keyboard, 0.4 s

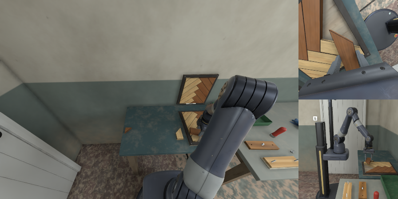R 366 651 391, -1 100 0, -24 0 -97, 49. Base. Camera 733, 0 66 75, 100 0 0

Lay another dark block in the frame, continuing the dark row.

> d93 f10 e23 x12
